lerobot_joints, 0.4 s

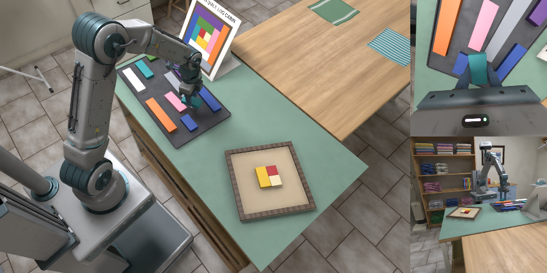R joints -17 29 -13 109 10 43 67, 537 56 105, 1 0 -100, 93 36 1, 39. Torso joints 555. Base. Camera 64 -461 973, 38 35 -86, 69 -73 1
{"j1.pos": -17.2, "j2.pos": 29.1, "j3.pos": -13.2, "j4.pos": 109.0, "j5.pos": 9.7, "j6.pos": 42.6, "j7.pos": 67.5, "grip.pos": 35, "t1.pos": 555.1, "forward.pos": 0.0, "left.pos": 0.0, "turn_left.pos": 0.0}

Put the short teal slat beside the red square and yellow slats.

{"j1.pos": -4.2, "j2.pos": 28.7, "j3.pos": -12.0, "j4.pos": 108.0, "j5.pos": 8.3, "j6.pos": 44.0, "j7.pos": 47.2, "grip.pos": 31, "t1.pos": 555.0, "forward.pos": 0.0, "left.pos": 0.0, "turn_left.pos": 0.0}
